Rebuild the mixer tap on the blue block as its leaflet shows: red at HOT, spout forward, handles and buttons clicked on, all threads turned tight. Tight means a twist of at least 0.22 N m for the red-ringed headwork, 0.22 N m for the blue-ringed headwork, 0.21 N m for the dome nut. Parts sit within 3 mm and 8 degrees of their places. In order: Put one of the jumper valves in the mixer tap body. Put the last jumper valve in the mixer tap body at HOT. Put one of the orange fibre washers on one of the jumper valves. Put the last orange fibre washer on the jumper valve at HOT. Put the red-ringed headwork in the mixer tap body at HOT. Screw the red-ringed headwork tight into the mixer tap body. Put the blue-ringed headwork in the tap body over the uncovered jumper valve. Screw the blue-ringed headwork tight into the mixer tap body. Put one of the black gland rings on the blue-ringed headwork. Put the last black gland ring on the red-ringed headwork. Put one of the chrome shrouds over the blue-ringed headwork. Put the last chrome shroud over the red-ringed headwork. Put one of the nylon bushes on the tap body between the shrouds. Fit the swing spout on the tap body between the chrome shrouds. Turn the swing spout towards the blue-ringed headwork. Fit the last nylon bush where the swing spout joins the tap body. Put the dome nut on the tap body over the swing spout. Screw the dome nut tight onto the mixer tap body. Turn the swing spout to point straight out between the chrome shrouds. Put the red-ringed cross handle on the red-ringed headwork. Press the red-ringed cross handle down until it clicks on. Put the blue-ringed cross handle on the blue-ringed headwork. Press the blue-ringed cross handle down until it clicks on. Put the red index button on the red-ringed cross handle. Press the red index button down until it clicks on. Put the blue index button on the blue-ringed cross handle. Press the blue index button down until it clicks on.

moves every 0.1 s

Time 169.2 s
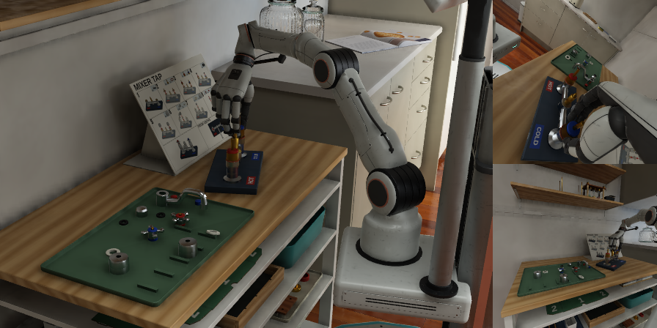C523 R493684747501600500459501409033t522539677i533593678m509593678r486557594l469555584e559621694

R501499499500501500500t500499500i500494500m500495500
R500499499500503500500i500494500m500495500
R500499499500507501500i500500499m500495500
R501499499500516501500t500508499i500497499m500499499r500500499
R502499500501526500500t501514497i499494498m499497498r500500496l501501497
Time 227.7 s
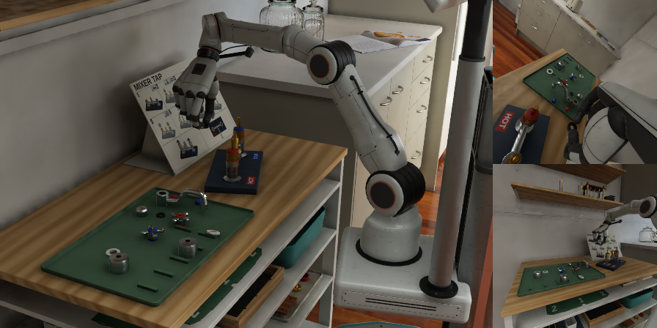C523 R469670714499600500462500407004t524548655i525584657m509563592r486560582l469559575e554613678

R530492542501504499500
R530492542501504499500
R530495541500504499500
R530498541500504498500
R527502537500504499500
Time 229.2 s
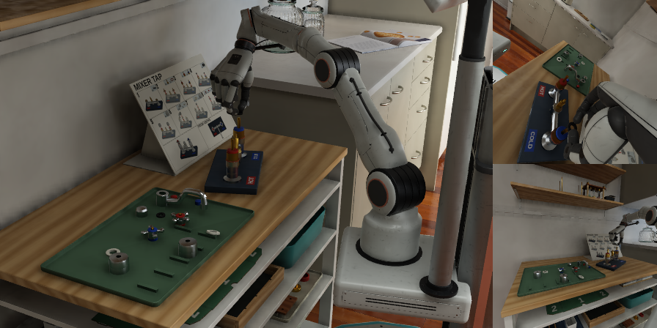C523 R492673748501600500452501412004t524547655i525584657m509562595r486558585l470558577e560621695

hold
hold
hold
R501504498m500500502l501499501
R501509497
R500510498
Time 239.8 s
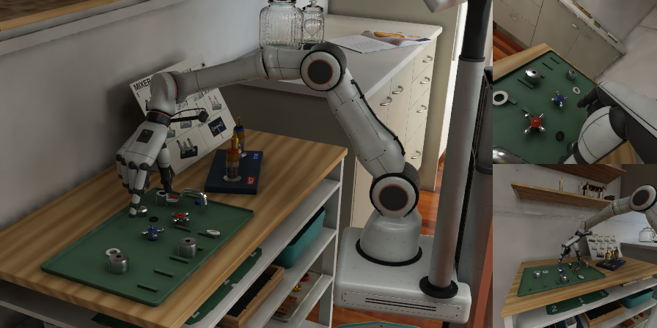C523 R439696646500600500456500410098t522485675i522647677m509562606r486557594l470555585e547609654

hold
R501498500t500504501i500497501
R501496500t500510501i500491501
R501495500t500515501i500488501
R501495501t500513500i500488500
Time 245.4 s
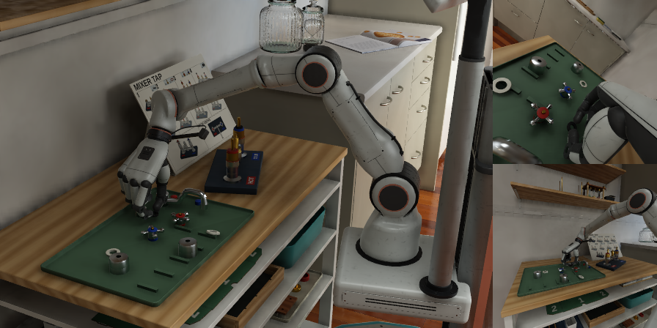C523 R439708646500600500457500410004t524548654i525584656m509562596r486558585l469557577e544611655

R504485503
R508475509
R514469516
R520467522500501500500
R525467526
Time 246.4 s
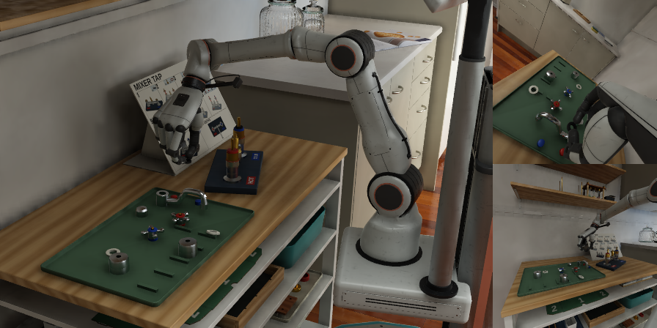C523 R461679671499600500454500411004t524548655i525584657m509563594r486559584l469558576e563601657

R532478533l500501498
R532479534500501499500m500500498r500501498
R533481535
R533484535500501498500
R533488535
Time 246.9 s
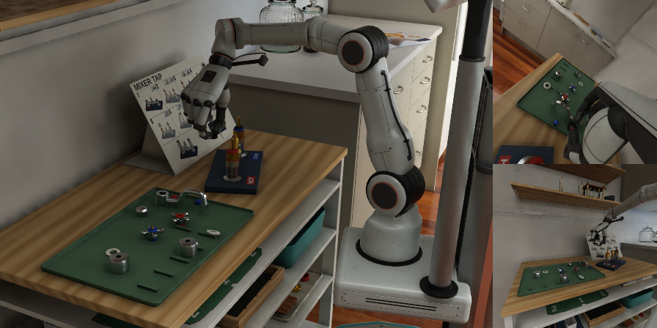C523 R477669690499600500453499412004t525548654i526584657m509563592r486560582l469559574e571599659

R532493534
R529501531
R521509522500501498500
R512515512
R505514505
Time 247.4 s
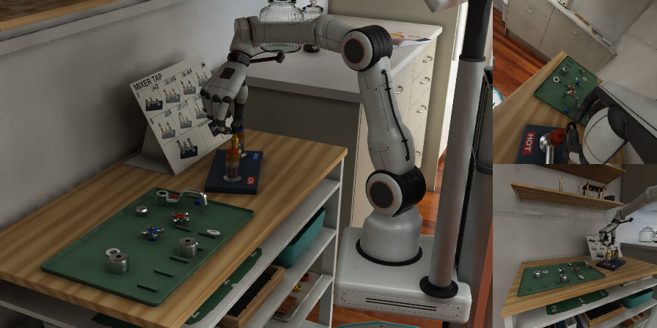C523 R488672703500600499452500412004t525548654i526584657m509563592r486560582l469559574e573599663

R502507502t500504499
R501501500501500500500t500503499i500497498m500500501r500500501l501499501
Ri500497499m500500503r500499502l501499502
Rr500499503
R501502499m500499503l501499502
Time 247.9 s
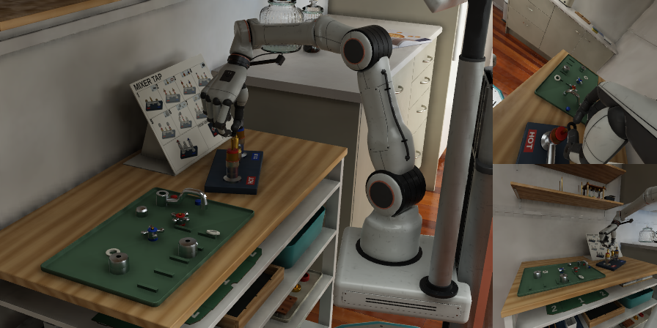C523 R488673703500600500452500412004t524548655i525584657m509563594r486559584l469558576e573599663

R501507499
R501510499
R500510500
R500511500
R501515500
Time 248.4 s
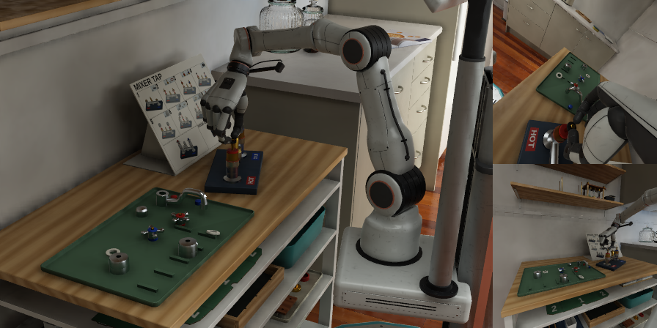C523 R488679703500600500452500412003t524548655i525584657m509562596r486559585l470557577e573600663

R501515499
R501512500
R501508499
hold
hold
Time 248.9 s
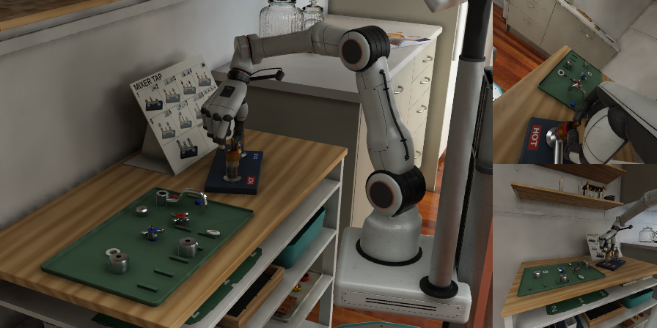C523 R488684703500600500452500412003t524548655i525584657m509562596r486559585l470557577e572600664

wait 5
Rt500501499i500498499
Rt501500500i500499500
Rt500499500i500501500
R501499499t500498500i500502500
R501495499t500497500i500503500
R500491499t500494500i499507500m500500503r500500503l500499502
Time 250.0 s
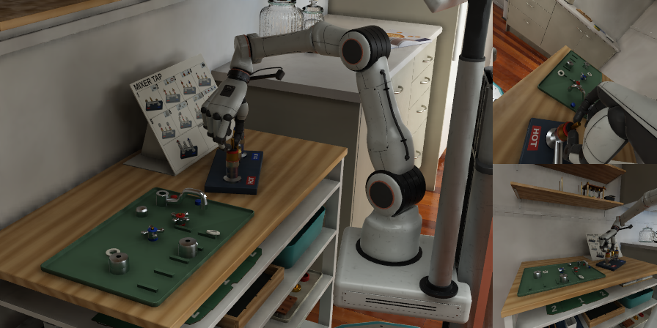C523 R488683703500600500452500412007t524545655i525586657m509562596r486559585l470557577e572600664

R500492500t500496500m500501505l501498504
Rm500500507
Rm500500506r500500503l500500502
Rm500500503l500500503
Rm500500502r500500503
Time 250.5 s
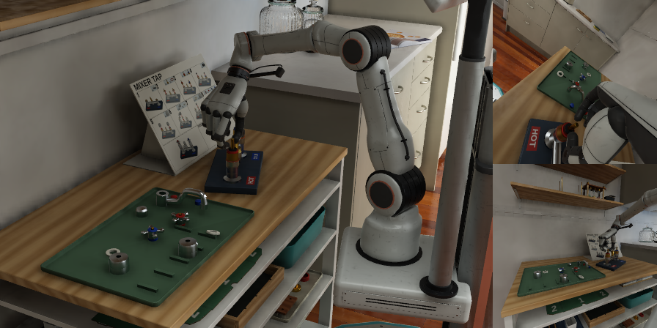C523 R488682703500600500452501412014t524542655i524592657m509562604r486559590l470555582e572600663

Rt500496506i499506508m499500507r500499502
Rt500481518i497523519m498507533
Rt500460522i504542520m497539562r500499502
Rt499454514i507541511m499572562l500500501
Rt498465503i506527501m500571537
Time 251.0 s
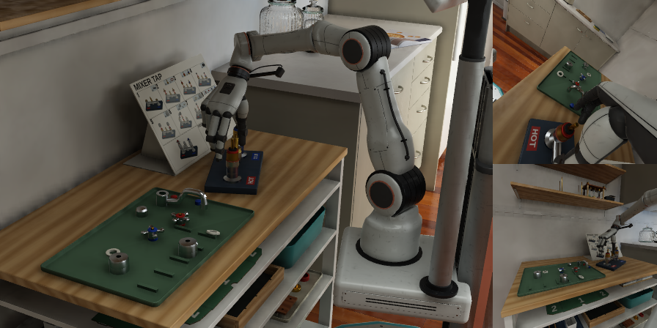C523 R488682703500600500452501412109t524497678i528639679m506614675r486557593l469555584e572600663

Rt498483498i507512499m503549510
Rt498492498i505507499m502523501
Rl501501500
hold
R501498499t500503501i500495501m500498500
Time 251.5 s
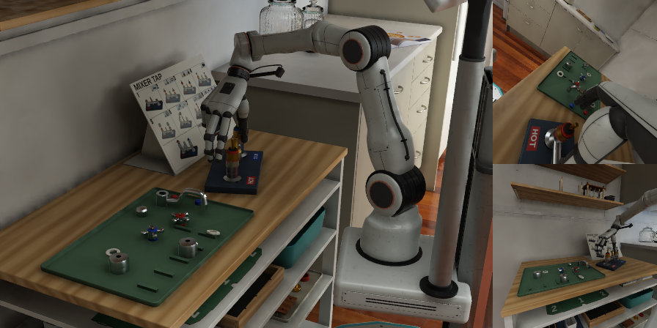C523 R488682703500600500452500412136t521484675i534648677m509649678r486557593l470556584e572600663

R498490498t500509501i500488501m500491499
R493483495t500511501i500485501m500488499
R481482487t500512500i500488500m500489500
R470486478500501500500t500511500i500488500m500488500
R463490472t500512500i500488500m500488500
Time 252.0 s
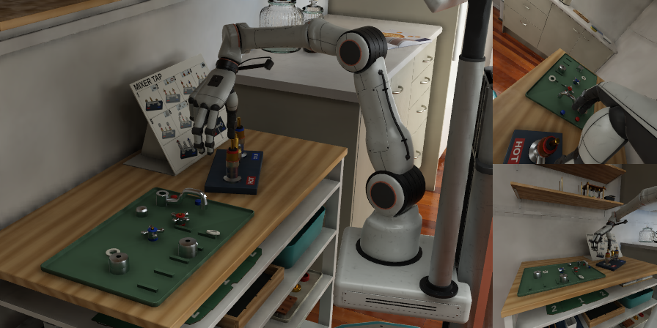C523 R478674696501600500451501413106t522502677i534627678m509632678r486557593l470556584e570600662

R461493470500502500500t500513500i500488500m500488500
R460496468t500512500i500488500m500488500
R461497466500502501500t500511500i500488500m500488500
R463498465t500510500i500490500m500488500
R464498464500502502500t500510500i500495500m500489500
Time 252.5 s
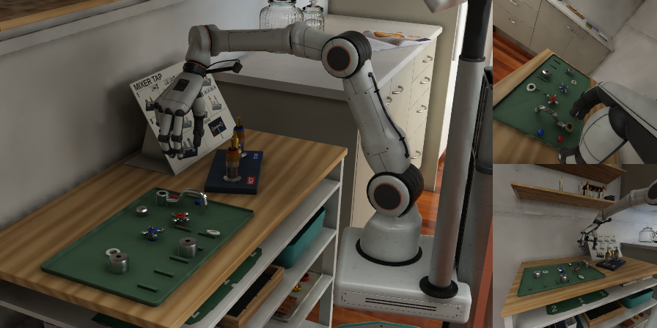C523 R458673677502600501449502414069t521520677i534609678m509612678r486557593l470556584e561603660

R466500463t500508500i500497500m500495500
R467500462500502502500t500502500m500496500
R469501461t500498500i500499500m501500500
R470502459500502502500t500505499i500496499m500496499r500500499l500500499
R472503458500502502500t500502500i500499500m500499500r500500501l500500501
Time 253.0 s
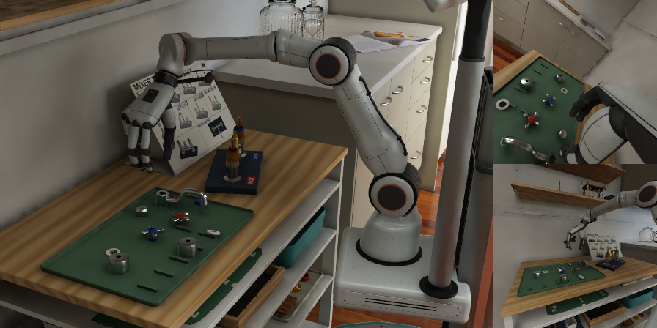C523 R440674655502600501446502416058t522526676i534605678m509606677r486557593l470556584e553606656

R473503456499502502500t500506500i500497500m500497500r499500500l500500499
R475504456499502502500t500499501i500502501m500501501r500500501l500500501
R478504456500502502500t500499500
R481505453500502502500i500502500
R483506452
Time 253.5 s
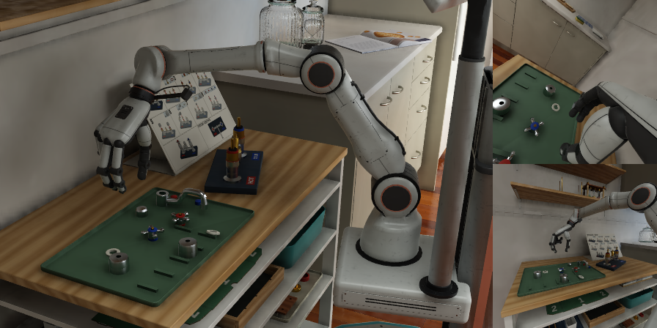C523 R428676630501600501443501418058t521526677i534606678m509606678r486557594l470556585e546609648

R486507452499502501500
R489509451499502501500
R493510451
R497511450500502502500
R502513451
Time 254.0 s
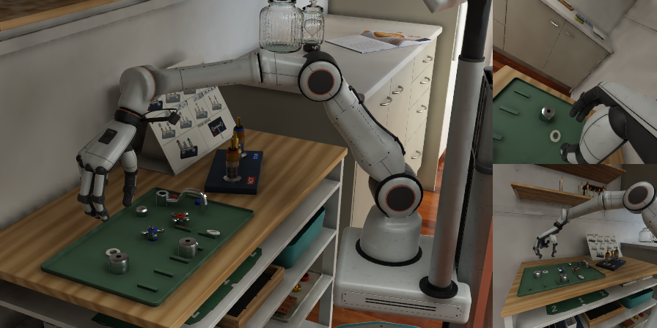C523 R425682603501600501440501420059t521526676i534606678m509607678r486557594l470556585e543611640

R506514453499502501500
R509517460
R510518468499501501500
R508519481
R505518491
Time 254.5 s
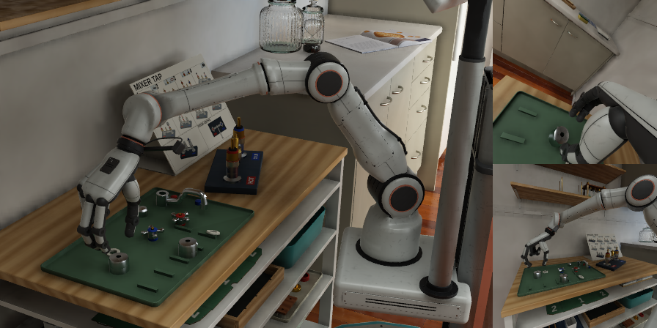C523 R429692585500600500439501421059t521526676i534606678m509607678r486557594l470556585e545609633

R503511499
R502503500
hold
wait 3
R501499502
hold
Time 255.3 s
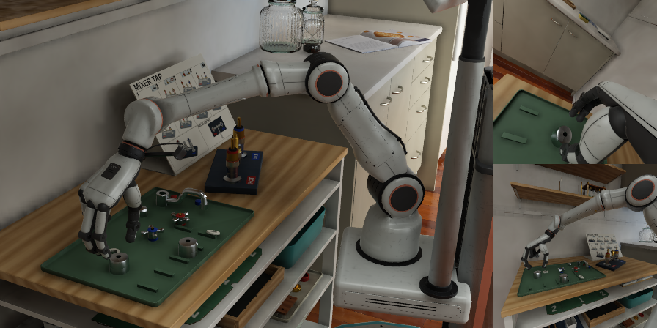C523 R429694585500600500439500421059t521526676i534606678m509607678r486557594l470556585e545609633

hold
R501498501
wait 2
R501507501
R501515501
R501519501
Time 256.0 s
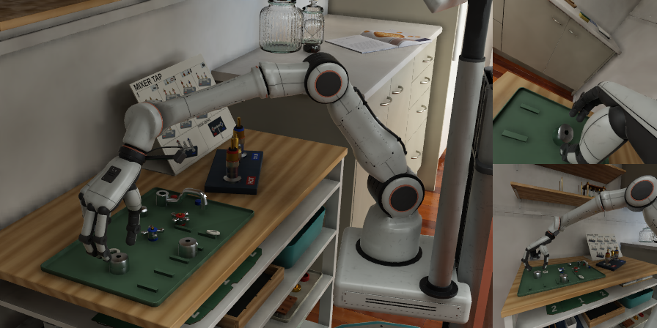C523 R429697586500600500439500421059t521526676i534606678m509607678r486557594l470556585e544610633

R501516501
R501512501
R501508501
R501504501
hold
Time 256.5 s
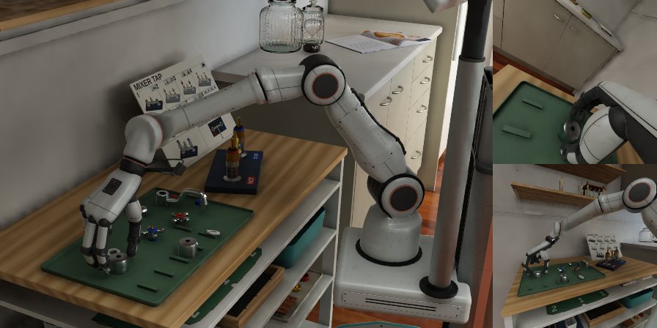C523 R429703586500600500439500421059t521526676i534606678m509607678r486557594l470556585e543611633

hold
Rt500503500i500497500m500497500
Rt500505500i500495500m500495500
Rt500505500i500495500m500495500
Rt500504500i500495500m500495500
Rt500504500i500495500m500495500
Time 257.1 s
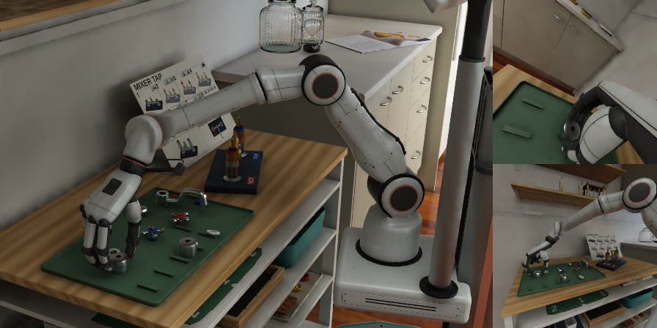C523 R429703586500600500439500421047t522532677i534600678m509600678r486557594l470556585e543611633

Ri500495500m500495500
Rt500504500i500495500m500495500
Rt500504500i500495500m500495500
Rt500499500i500500499m500495500
Ri500501500m500498500
Rt500506499i499496499m500498499r500500499l501500499
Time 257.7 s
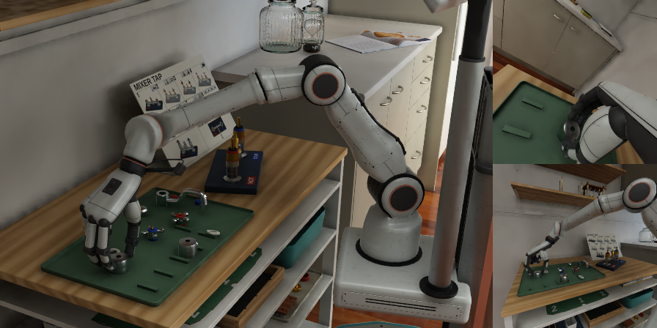C523 R429703586500600500439500421041t522532677i534597678m509593679r486557594l470556585e543611633

Rt501512498i499494499m500497498r500500496l501500496
Rt500510498m500498498
R501495501t501510498m500497499r500500496l501501496
R501490501r499500496l501501496
R501486501r499500496
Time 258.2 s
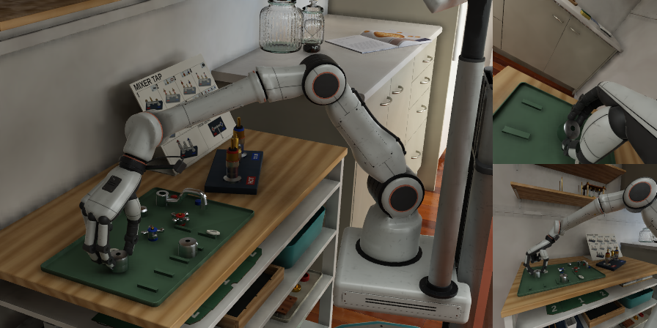C523 R429701586500600500439500421038t521535676i534596678m509594678r486557588l470557579e543611633

R501487500i500494499m500496499r500501496l500501497
R501491500t501510498r500501496l500501497
Rt501511498i499493499m500495498r500501496l500501497
Rt501512498r500501496l500501497
Rt501513498i499492498l500501497
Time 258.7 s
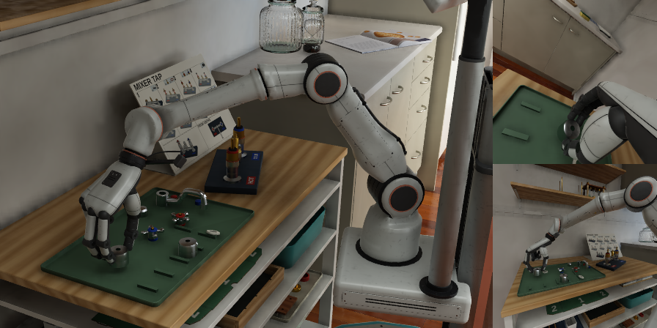C523 R429698586500600500439500421038t521535676i534595678m509593678r486558582l469558574e544610633

R501497502m500495498r499502498
R503490506r499502498
R506481513
R511476525
R516476536500501500500
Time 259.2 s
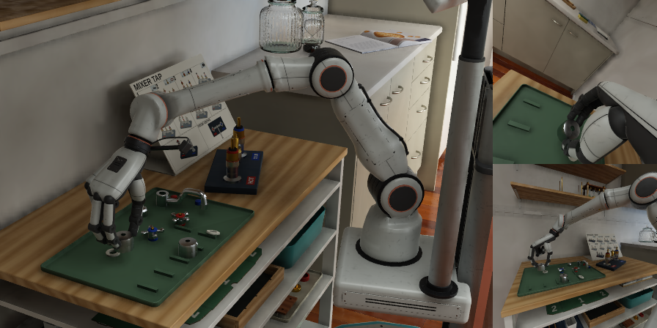C523 R432691594499600500439500421037t521535677i534595678m509593678r486560580l469559572e548607635

R519477543
R521478545500501499500
R521480547
R521481548501501499500
R521483548
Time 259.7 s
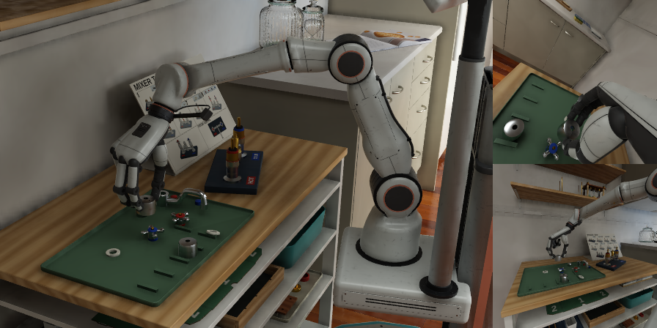C523 R442680619499600500437499422037t521535677i534595678m509593678r486560580l469559572e560601643

R522484548500501499500
R522485548
R522485549501501499500
R522486549
R522486549501501498500t502513497i498493498m500496499r500501499
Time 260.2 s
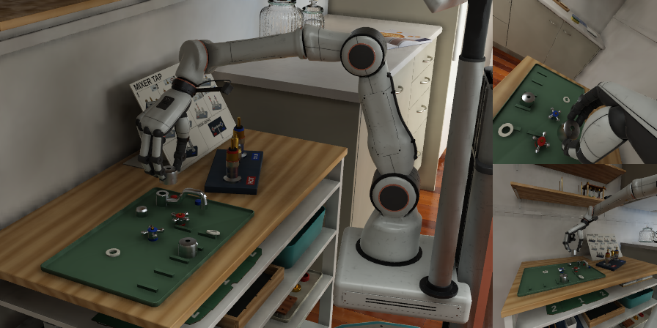C523 R452672645499600500436499424037t521535677i534595678m509593678r486560580l469559572e569598648

R521487549
R521488550501501499500
R522488550500502499500
R522488549
R521490549501501498500
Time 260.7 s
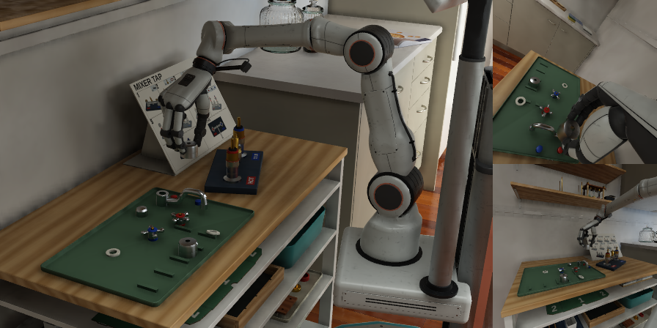C523 R463666672499600499434499425038t522535677i534596678m509593678r486561579l469559572e573597652

R522491550
R522491550501501499500
R522491549
R522491550501501499500
R521493550500502499500
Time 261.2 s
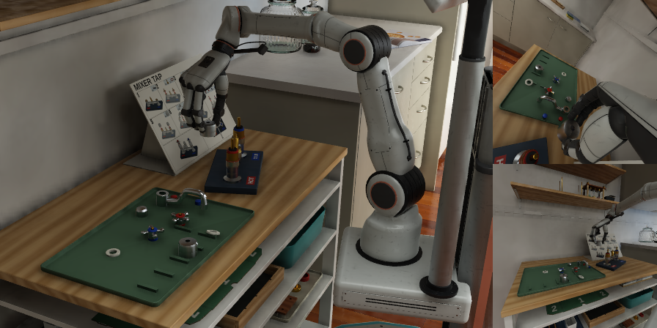C523 R473661700499600500432499427038t522535677i534596678m509593678r486561579l469559572e572599660

R521493550
R521495550
R522496549501501498500
R522497549
R522498550501501499500
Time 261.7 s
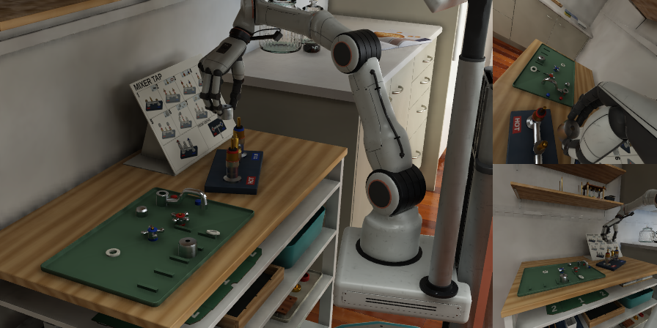C523 R484659727500600500431500428038t522535677i534596678m509593678r486561579l469559572e569604673

R521500549
R520503544501501499500
R517507538
R512512526
R506514514
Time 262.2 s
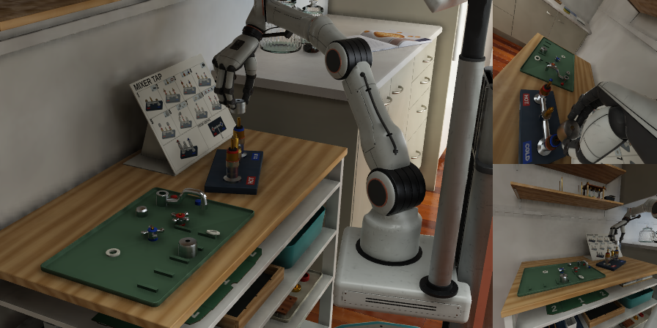C523 R492663747500600500430500429038t522535677i534596678m509593678r486561579l469559572e566613688

R503509505
hold
hold
R500499499
R500501499
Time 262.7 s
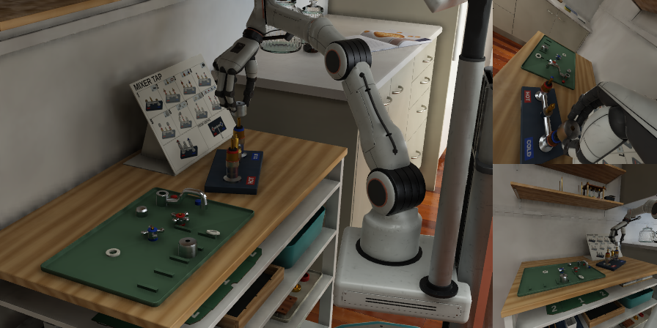C523 R492664748501600501430501429038t522535677i534596678m509593678r486561579l469559572e566613688

R500509498
R500517497
R500521497
R501520498
R501515499
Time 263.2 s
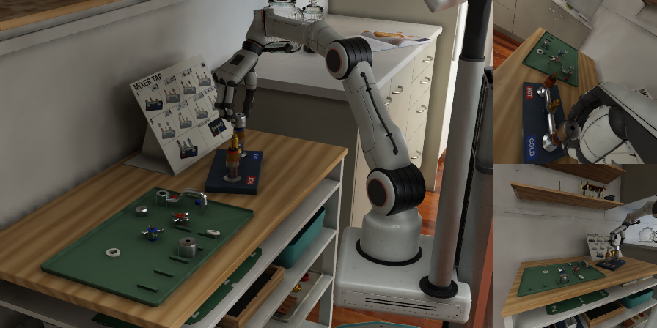C523 R492674748501600501430501429038t522535677i534596678m509593678r486561579l469559572e567612687

R501510500
hold
R501500499
hold
R501499499
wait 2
R500499498
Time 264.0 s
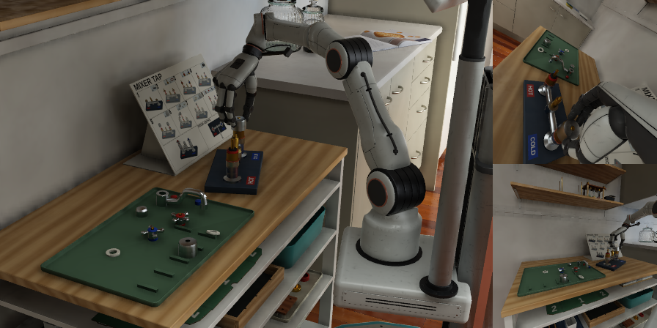C523 R492676748501600501430501429038t522535677i534596678m509593678r486561579l469559572e567612687

R500499497
hold
hold
R501505498
R501512498
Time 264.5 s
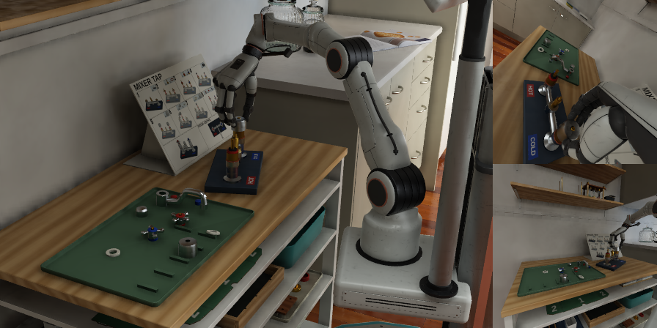C523 R492677748501600501430501429038t521535677i533595678m509593678r486561579l469559572e567612687

R500513498
R500511498
hold
hold
hold
Rt501507499i500496499m500498499
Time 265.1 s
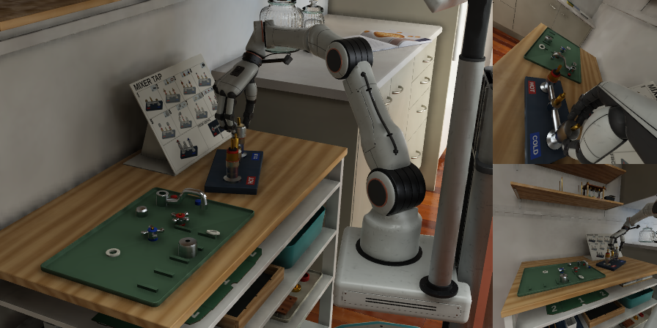C523 R492682747501600501430501429038t521535677i533595678m509593678r486561579l469559572e567612687

Rt501500500i500499500m500499500
Rt500499500i500501500m500501500
R501498499t500499500i500502500m500502500
R501490499t500499500i500503500m500503500
R500480498t500498500i500503500m500503500
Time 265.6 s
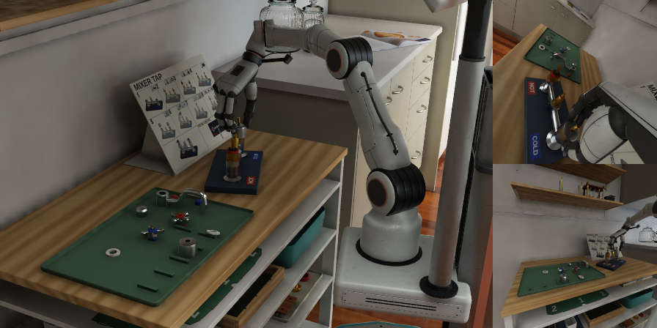C523 R492681747501600501430501429042t521532677i534597678m509595678r486561579l469559572e567612687

R500469495500501500500t500492500i500508500m500511500r500500504l500500503
R499464490500503500500t500494500i500508500m500511500r500498505l500498504
R495470474500505500500r500497510l501497508
R491482458500507500500i500503500l501498507
R490492449500508500500t500501500r500500505
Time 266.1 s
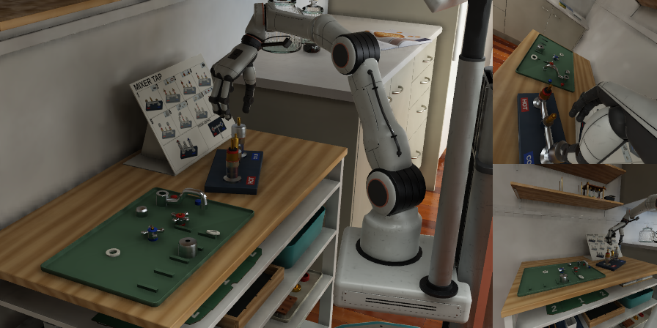C523 R490666737501600500425501434059t521526677i534606678m509607678r486558589l469556580e570605677

R491496449500508500500r500500503l500500502
R490498449500509501500r500500503l500500502
R490500449500509501500
R490501449500509501500r500499502l501500502
R490503448499510501500
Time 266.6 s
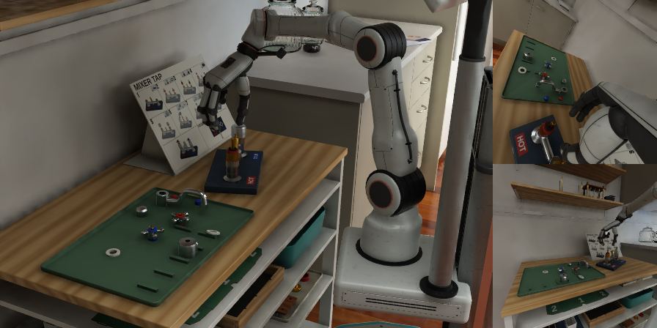C523 R485666709501600501415501448059t521527677i534607678m509607678r486558593l469556584e581596655

R490503449499510501500l501499501
R490504449500510501500
R490505449500510501500
R490506449500510501500
R490506450500510501500
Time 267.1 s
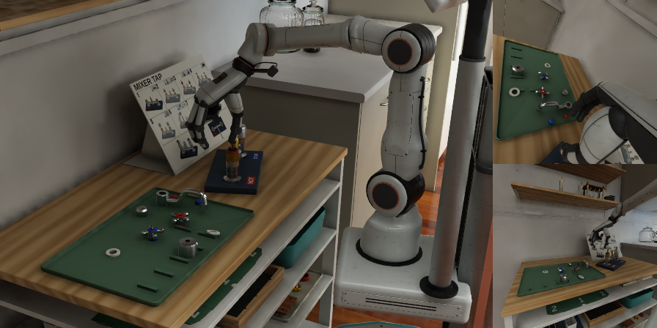C523 R480669681501600501406501465059t521527677i534607678m509607678r486557594l470555585e595594641

R490506450500510501500
R490507450499510501500
R490508450499509501500
R490509450500509501500
R490510450500510501500
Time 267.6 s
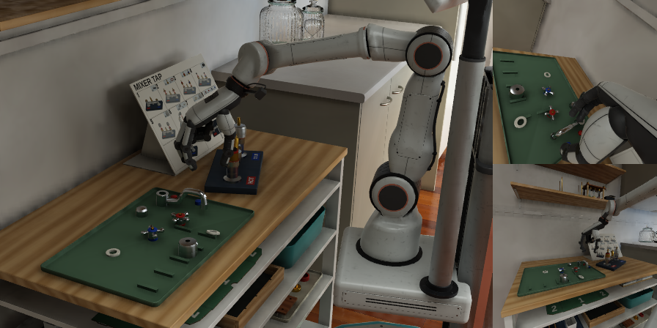C523 R475673653501600500401501484059t521527677i534607678m509607678r486557594l470555585e606594638

R489511450500510502500
R489512450500509501500
R490512450499509501500
R490513451499509501500
R490515452499508501500
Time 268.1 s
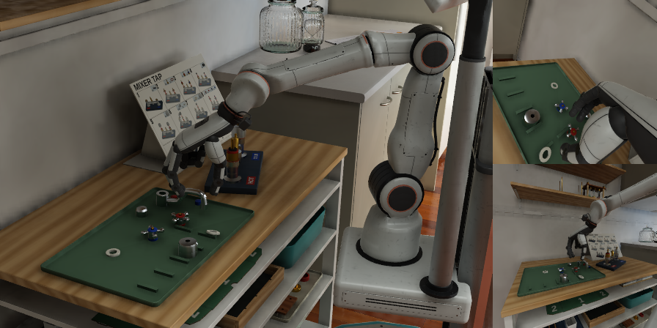C523 R470680625500600500400500502059t521527677i534607678m509607678r486557594l470555585e604594642

R490517454499508501500
R491519459499507501500
R493520466499506501500
R496520480
R499518491499501500500
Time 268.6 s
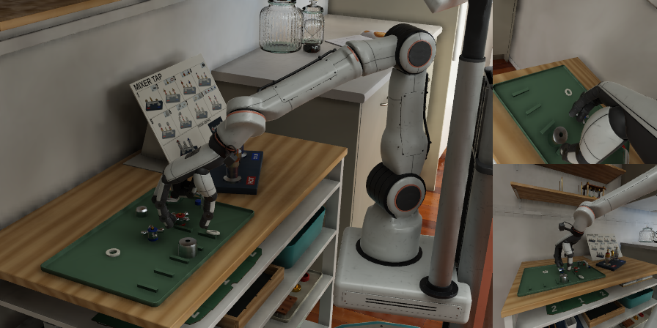C523 R466690605499600500401499513059t521527677i534607678m509607678r486557594l470555585e593594640

R500511498
hold
hold
hold
R501499501
